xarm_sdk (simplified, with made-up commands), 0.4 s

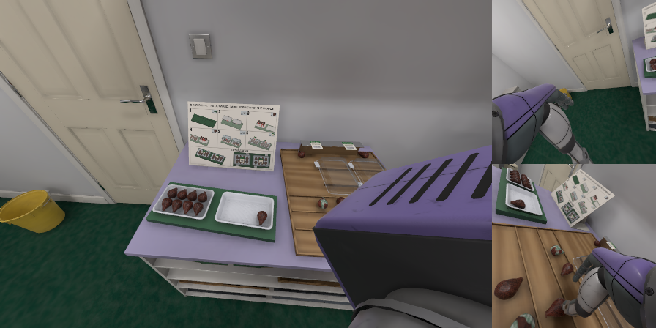R 153 -584 878, 0 0 -100, 100 2 0, 24, tips 15 19 124, 15 74 125, 7 44 74, -10 41 66. L 349 471 1181, 0 0 -100, -100 0 0, 96, tips 15 12 123, 21 -106 124, 4 -106 125, -13 -107 122. Base. Head -34 42. Camera 139 -47 1359, 61 -42 -67, -56 -83 0
right.set_servo_cartesian([152.8, -583.5, 877.7, -180.0, -0.1, 91.1])
right.set_gripper_position(217)
right.move_thumb(14.8, 19.5, 124.2)
right.move_index(14.9, 74.3, 125.3)
right.move_middle(6.5, 43.6, 74.0)
right.move_ring(-9.8, 40.5, 65.6)
left.set_servo_cartesian([348.9, 470.6, 1180.6, -179.8, -0.2, -90.0])
left.set_gripper_position(850)
left.move_thumb(15.0, 12.0, 123.1)
left.move_index(21.1, -105.7, 124.2)
left.move_middle(4.0, -106.2, 125.3)
left.move_ring(-12.5, -106.9, 121.5)
base.move(0.0, 0.0, 0.0)
head.move(-34.4, 42.5)

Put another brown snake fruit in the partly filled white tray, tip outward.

right.set_servo_cartesian([139.6, -586.4, 876.7, -179.7, -0.1, 91.1])
right.move_thumb(14.1, 20.0, 124.3)
right.move_index(14.8, 73.8, 125.3)
right.move_middle(5.7, 43.2, 73.7)
right.move_ring(-9.8, 40.5, 65.7)
left.set_servo_cartesian([349.3, 470.6, 1180.5, -179.8, -0.1, -90.0])
head.move(-34.3, 42.5)
